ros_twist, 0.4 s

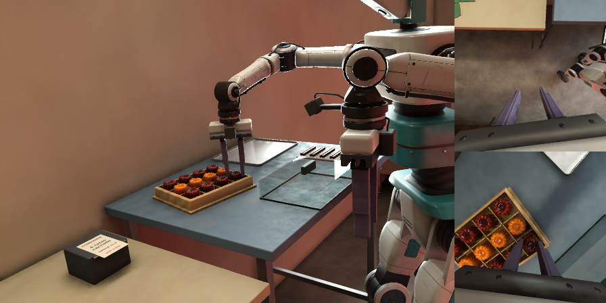R 547 -170 56, 0 0 -100, -99 12 0, 36. L 363 490 169, 0 0 -100, -51 -86 0, 50. Base. Camera 598 1148 508, -2 -96 -28, -99 5 -10

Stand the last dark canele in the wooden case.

right_twist: {linear: {x: 0.000, y: 0.000, z: -0.001}, angular: {x: 0.00, y: 0.00, z: 0.00}}
right_gripper: {position: 0.049}
left_twist: {linear: {x: 0.000, y: 0.000, z: 0.000}, angular: {x: 0.00, y: 0.00, z: 0.00}}
left_gripper: {position: 0.050}
cmd_vel: {linear: {x: 0.000, y: 0.000}, angular: {z: 0.000}}
